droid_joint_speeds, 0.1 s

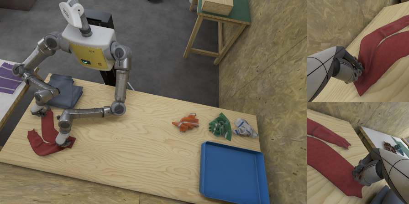R joints 30 54 -52 130 23 -115 115, 522 -315 32, 0 0 -100, 59 -81 0, 0, tips 18 49 133, 26 58 136, 6 50 133, -11 55 131. L joints 51 14 -54 90 22 -79 49, 680 -67 34, -1 1 -100, -94 34 1, 0, tips 20 -55 130, 28 -62 137, 7 -57 136, -11 -51 131. Torso joints 690. Base. Camera 766 507 1150, -43 -1 -90, -17 98 8

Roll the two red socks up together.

[0.00, 0.00, 0.00, 0.00, 0.00, 0.00, 0.00, 1.00, 0.000, 0.000, 0.000, 0.000, 0.000, 0.000, 0.000, 0.000, 0.000, 0.000, 0.000, 0.000, 0.00, 0.00, 0.00, 0.00, 0.00, 0.00, 0.00, 1.00, 0.011, -0.007, 0.001, 0.000, 0.000, 0.000, 0.000, 0.000, 0.000, 0.000, 0.000, 0.000, 0.000, 0.000, 0.000, 0.00]
